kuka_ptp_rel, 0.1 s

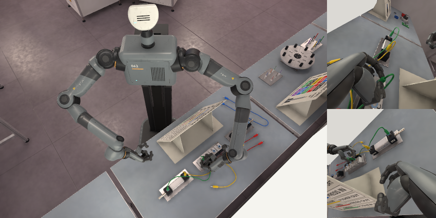R joints 48 54 -70 103 115 -48 48, 424 3 147, -73 63 -27, 60 40 -69, 12, tips 17 27 108, 26 66 109, 6 44 75, -13 40 66. L joints 24 71 -50 80 136 -57 -18, 449 309 71, -49 -67 -56, -87 38 31, 0, tips 14 -35 108, 25 -55 111, 6 -45 65, -13 -42 58. Torso joints 809. Base. Camera 893 156 1314, -53 -7 -84, -6 100 -4

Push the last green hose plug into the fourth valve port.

R: GRIP(12.0)
L: PTP_REL {A1 -0.01, A2 0.05, A3 -0.01, A4 0.09, A5 0.00, A6 0.06, A7 0.03}
L: GRIP(9.8)
L: SET_thumb({thumb_x -0.2, thumb_y 5.6, thumb_z 0.8})
L: SET_index({index_x 0.5, index_y -5.4, index_z 0.8})
L: SET_middle({middle_x 0.0, middle_y -0.3, middle_z 2.3})
L: SET_ring({ring_x 0.1, ring_y -0.2, ring_z 1.5})
